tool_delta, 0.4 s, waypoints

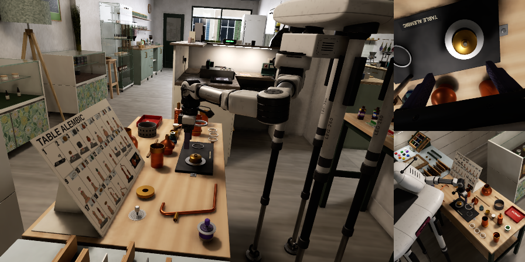R -11 415 981, -1 100 0, -8 0 -100, 92. Base. Camera 511, 2 35 94, 100 -6 0

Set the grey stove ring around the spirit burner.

R372416494500500500518 B500500500
